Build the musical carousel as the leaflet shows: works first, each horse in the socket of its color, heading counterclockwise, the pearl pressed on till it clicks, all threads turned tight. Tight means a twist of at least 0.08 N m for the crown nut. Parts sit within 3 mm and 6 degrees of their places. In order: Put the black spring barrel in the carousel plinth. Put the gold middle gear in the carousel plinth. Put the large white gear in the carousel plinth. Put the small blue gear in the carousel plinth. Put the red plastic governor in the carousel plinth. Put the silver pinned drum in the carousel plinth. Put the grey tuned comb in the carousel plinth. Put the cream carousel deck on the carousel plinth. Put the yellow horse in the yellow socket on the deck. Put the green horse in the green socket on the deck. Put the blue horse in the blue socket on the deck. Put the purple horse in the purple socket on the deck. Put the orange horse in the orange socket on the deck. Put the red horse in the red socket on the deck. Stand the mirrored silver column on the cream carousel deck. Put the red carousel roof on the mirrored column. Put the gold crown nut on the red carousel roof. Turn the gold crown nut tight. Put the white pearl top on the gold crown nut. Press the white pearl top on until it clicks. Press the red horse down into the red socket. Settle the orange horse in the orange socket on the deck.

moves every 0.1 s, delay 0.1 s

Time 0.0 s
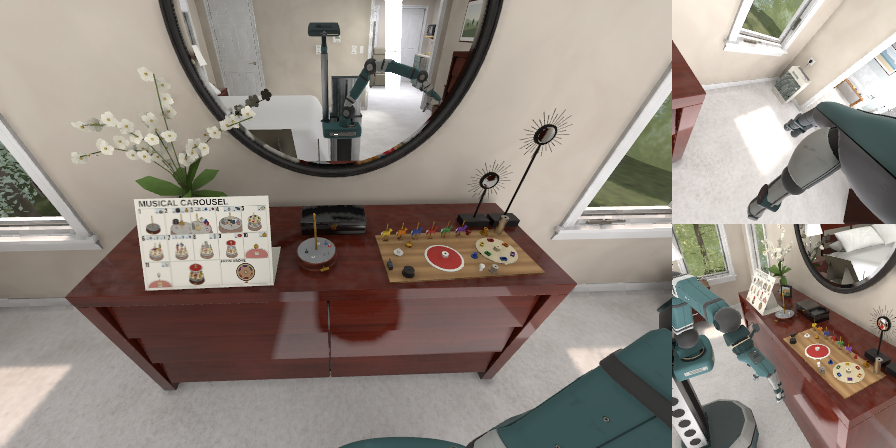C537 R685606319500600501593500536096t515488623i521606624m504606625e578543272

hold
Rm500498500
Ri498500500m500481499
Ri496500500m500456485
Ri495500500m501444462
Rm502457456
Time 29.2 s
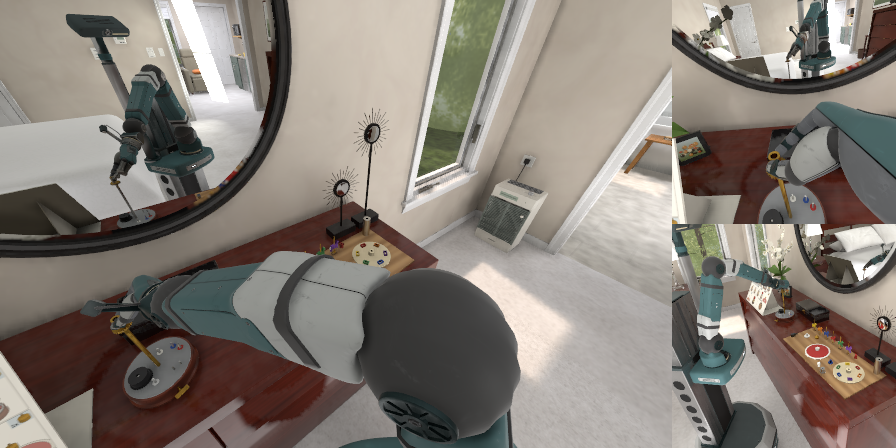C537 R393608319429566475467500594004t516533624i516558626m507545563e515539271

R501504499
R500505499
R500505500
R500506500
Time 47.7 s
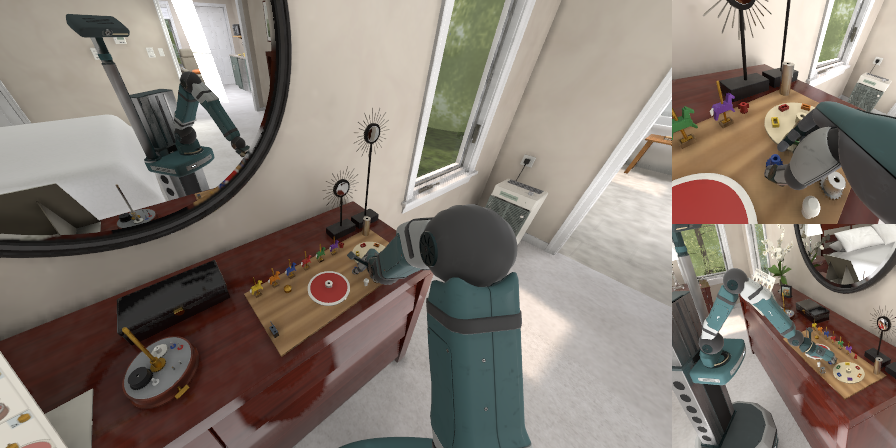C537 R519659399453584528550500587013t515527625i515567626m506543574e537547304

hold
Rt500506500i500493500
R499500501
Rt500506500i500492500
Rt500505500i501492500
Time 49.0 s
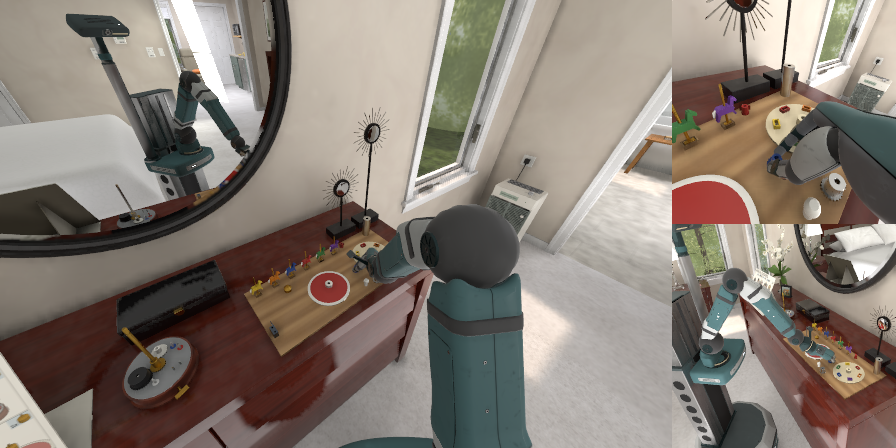C537 R518658398452583528550500587001t515534625i517556626m507543571e537547303

R464477481500492500500i502488496m500500497
R452483474500489500500
R446491470499487500500m500500497
R442495469499487500500
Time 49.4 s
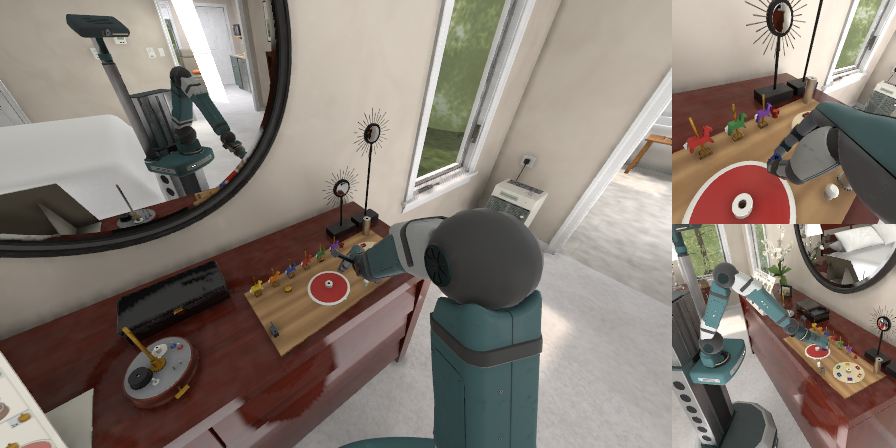C537 R502648389450584521538500592001t515534625i516556626m507543568e535542293

R441497469500486500500
R440497468500486500500t502512497m500500497
R440496468500486501500
R440496468500486501500
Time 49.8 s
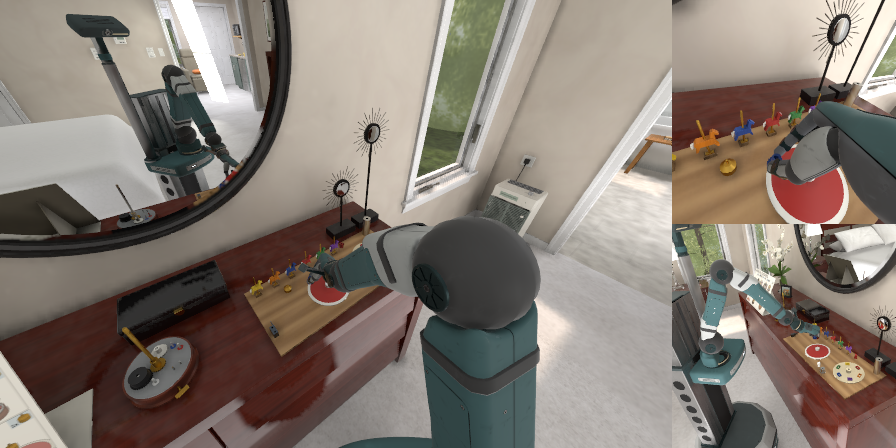C537 R477646376447584510519500598001t515534625i516556626m507544564e529540287

R439496467500486500500t502512496m500501499
R439496467499486500500
R439496467499486501500
R440496467500486501500
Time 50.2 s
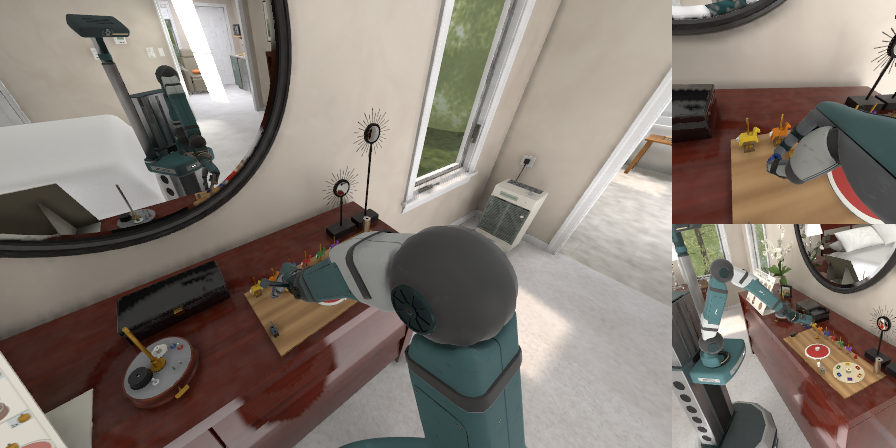C537 R452645362446584499498500600002t516534625i516556626m507544563e523540284

R440496466500487501500
R440496466500487501500
R440496466500487500500
R440496466500488500500
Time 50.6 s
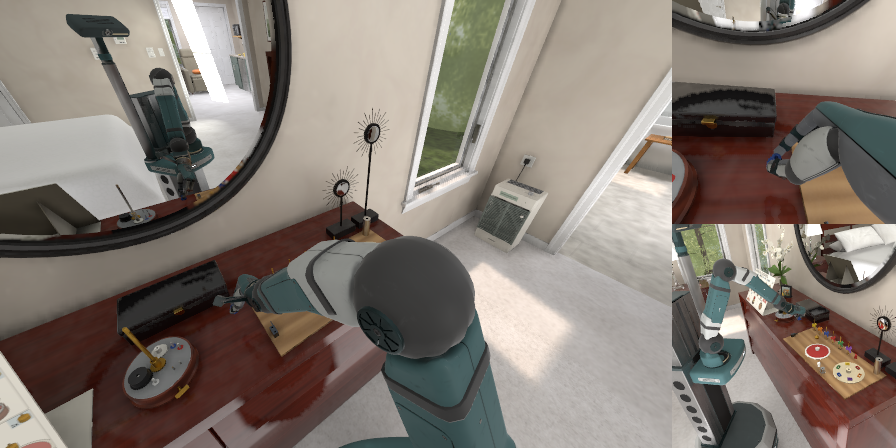C537 R431643350447584490481500598002t516534625i516556626m507545563e515542283

R441497467500489501500
R444500468500490501500
R450503471500491501500
R465508480500494501500
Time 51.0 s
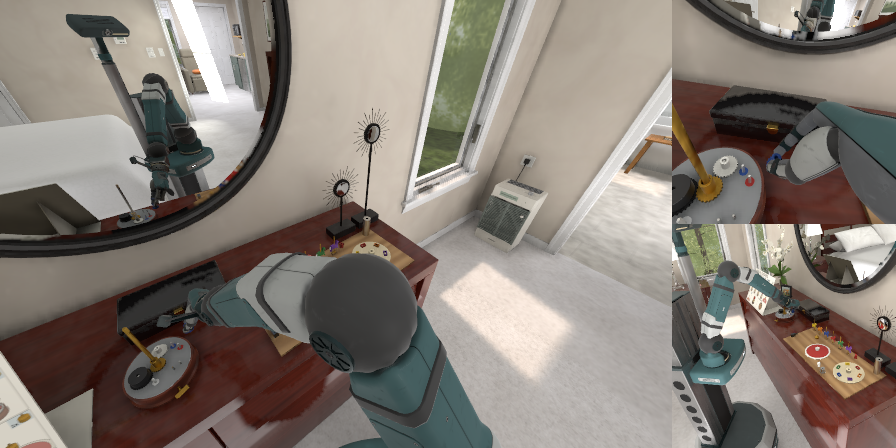C537 R403642335450584480463500593002t516534625i516556626m507545563e504546282

R481512489500497500500
R492509495
hold
R499500499500500501500
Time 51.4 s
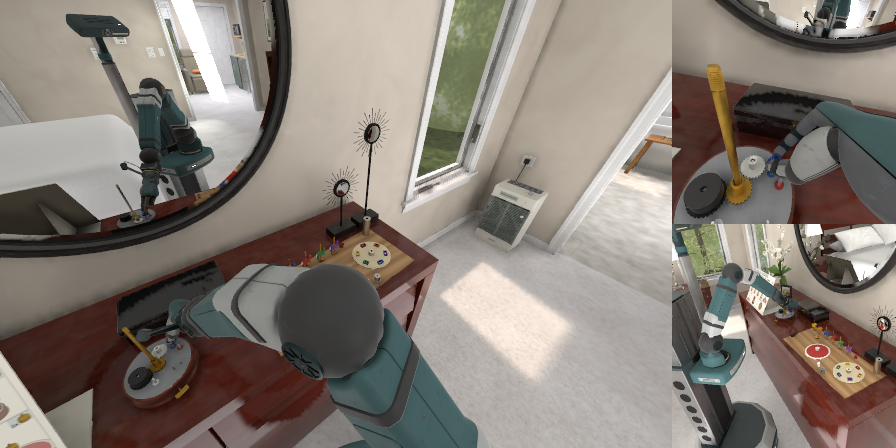C537 R396646331451584477459500591002t516534625i516556626m507545563e498551283

hold
hold
R500500498
R499501498
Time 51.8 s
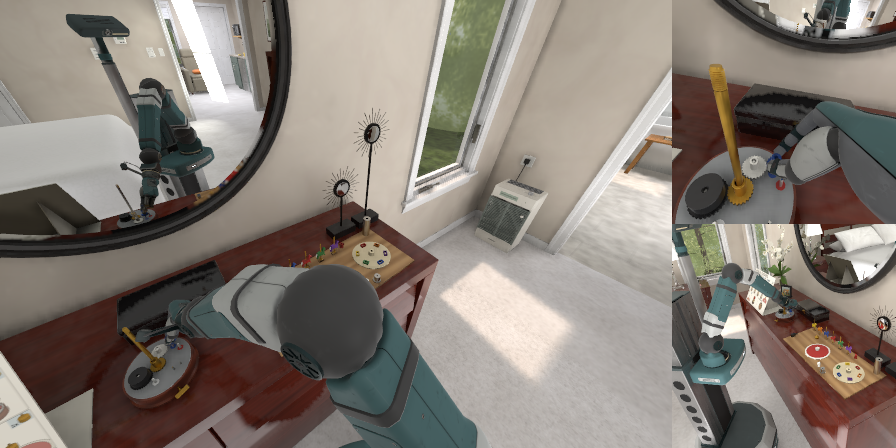C537 R396646330450584477459500591002t516534625i516556626m507545563e498551283

R499502499
R500504499
R500504499
R500504500
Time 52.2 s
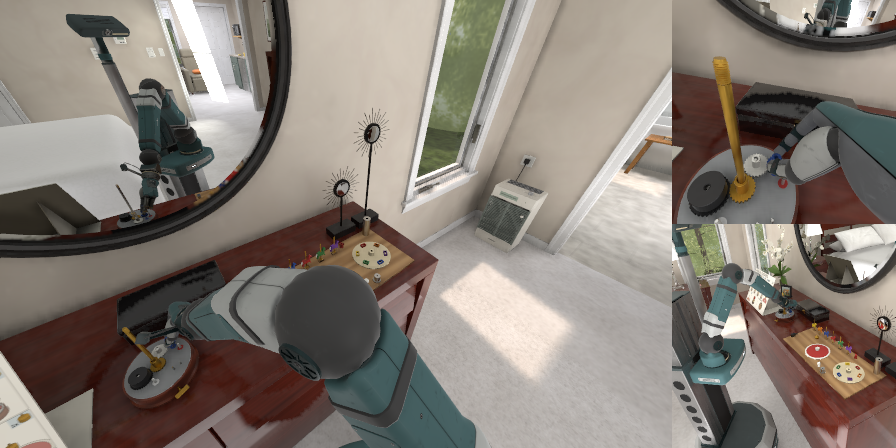C537 R395647330450584477459500591002t516534625i516556626m507545563e497551283

R500505500
R500505500
R500504500
R500504500
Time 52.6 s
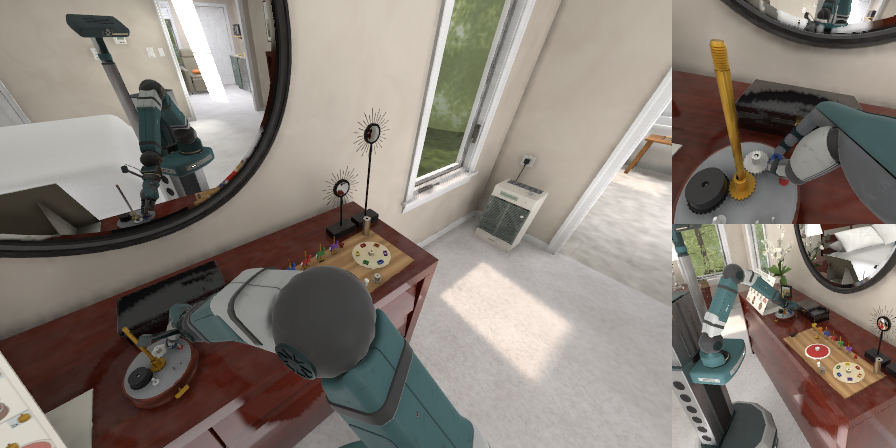C537 R395649330450584477458500591002t516534625i516556626m507545563e496552283

R500504500
R500504500
hold
R500501500
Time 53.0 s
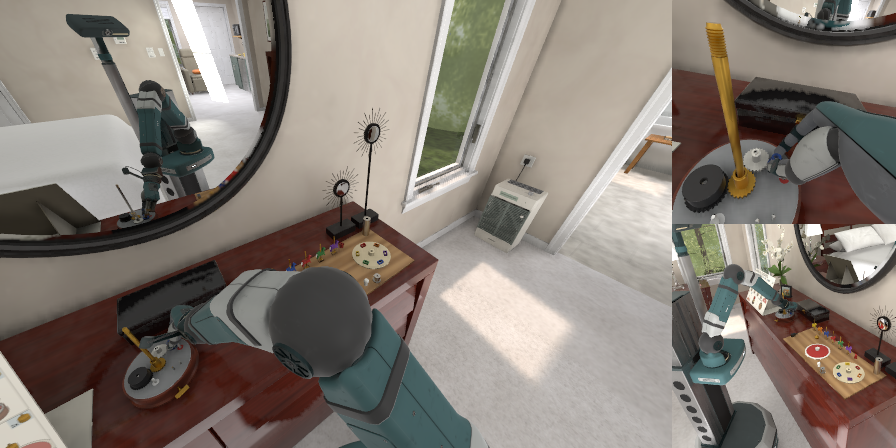C537 R395651330450584477459500591002t516534625i516556626m507545563e495553284

hold
hold
Rt502509497i501491497
Rt500503499i500497499
Rt500499500i500501500
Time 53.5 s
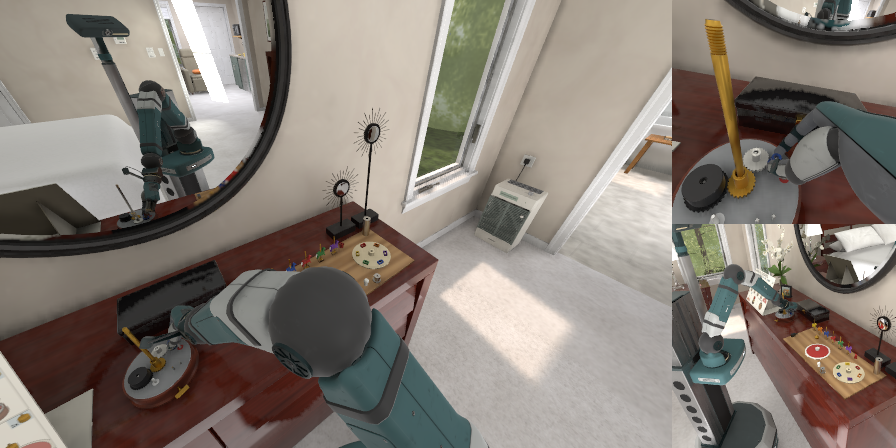C537 R395651330450584477459500591002t516534624i516556626m507545563e495553284

Rt500497500i500503500
Rt500495500i500505500
Ri499507499m500501503
Rt500499500i499504499m500499504
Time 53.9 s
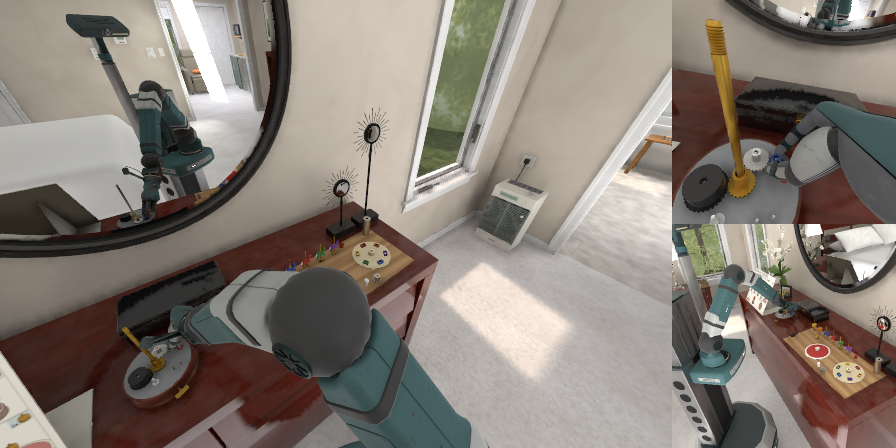C537 R395651330450584477459500591005t515531625i516559626m507545563e495553284

Rt500502500m500499508
Rm500500505
Rm500501504
Ri500499500m500500502
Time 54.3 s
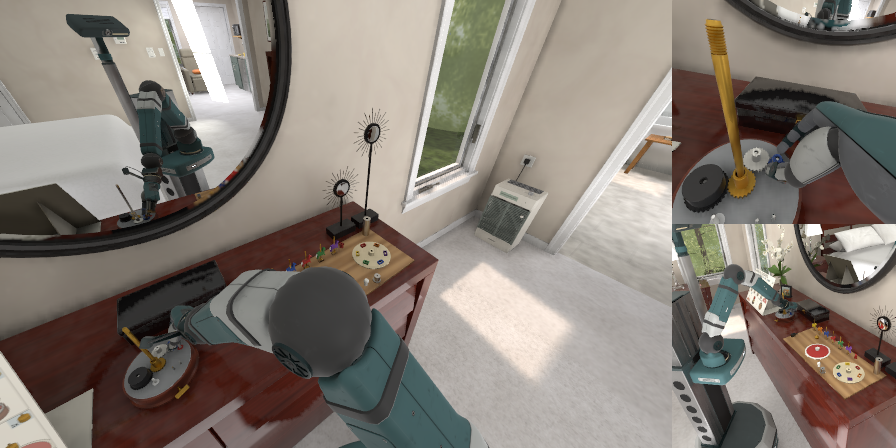C537 R395651330450584477459500591008t516530625i515563625m507544570e495553284

Rm499500502
Rm499500502
R500499500t500496500i500504500m500500502
R501491500m500500502
R502482501
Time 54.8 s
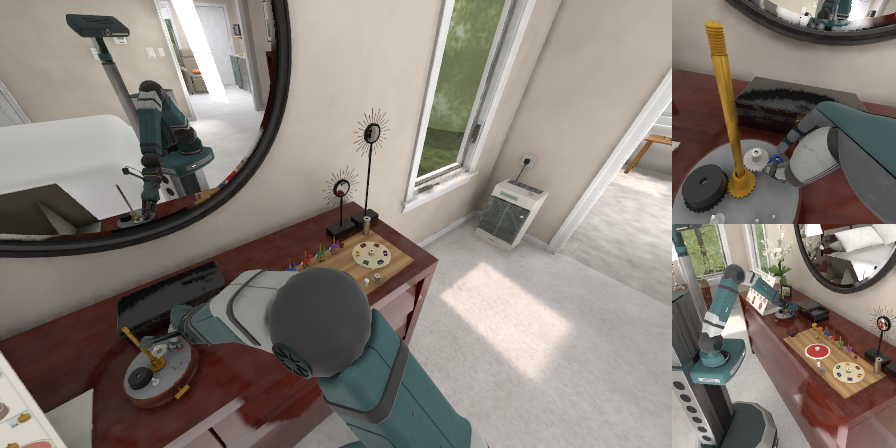C537 R395651330450584477459500591010t515529625i516564625m506544573e495553284

R506470504
R514465510500502499500
R530476521500505499500
R544493532501508499500
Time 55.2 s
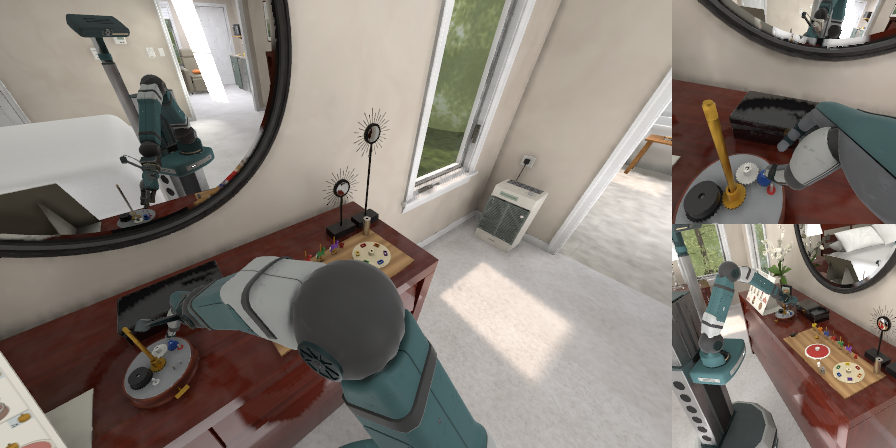C537 R398640332450584478460500592014t515527625i516567625m506544574e502548281

R550502537501509498500
R552503538500510498500
R553503538500510498500
R553504539501510498500
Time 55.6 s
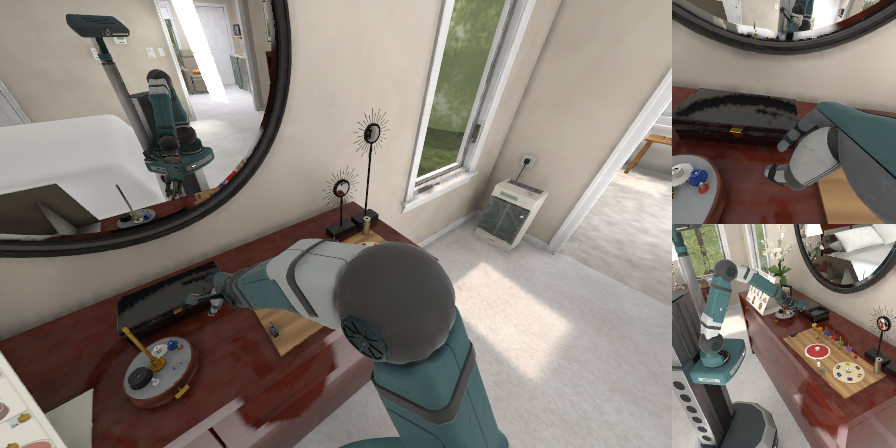C537 R422638349449585487475500597014t515527625i516567625m506544574e511543282

R553504539501511498500
R553503539500511498500
R553503539500511497500
R554504540500511497500
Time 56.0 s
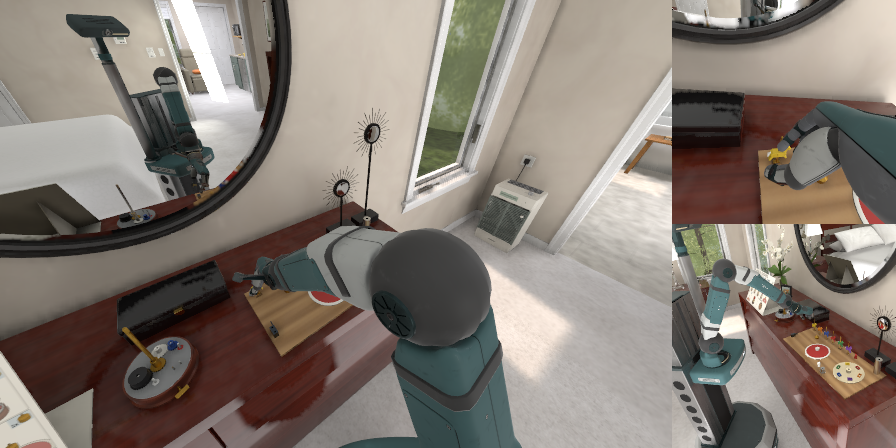C537 R444640365450587495491500600014t515527625i516567625m506544574e519542285

R554504540500511498500
R555504539500511498500
R555503539500511498500
R555503540500511498500
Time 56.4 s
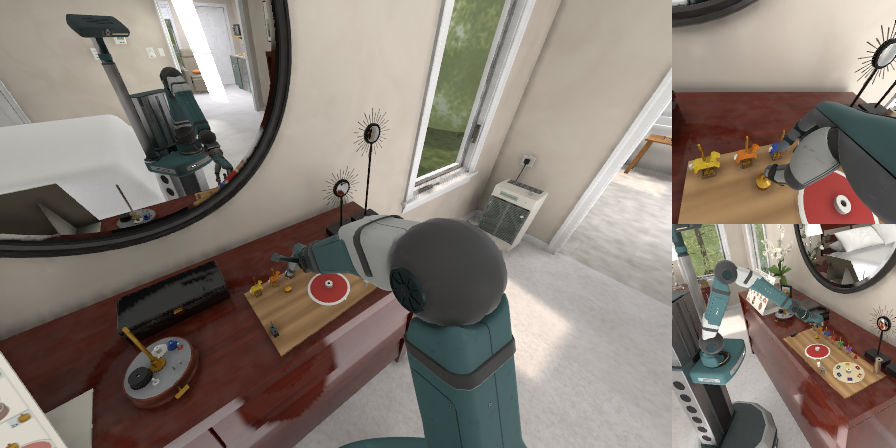C537 R466641381453588503507500600014t515527625i516567625m506544574e524542289

R555504540500511498500
R555504540500511498500
R555504539500510498500
R554503540500510498500
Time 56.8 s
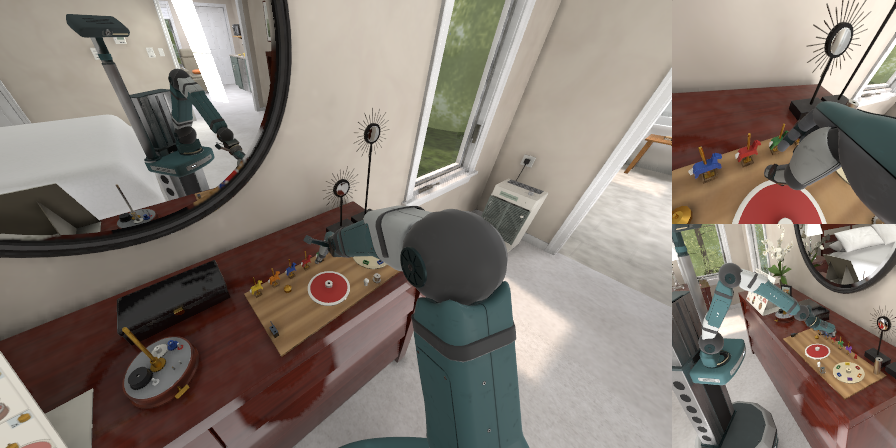C537 R486643396456589509521501598014t515527625i516567625m506544574e529544296

R550503543500509498500
R543504547500507498500
R528506551500505498500
R514508550
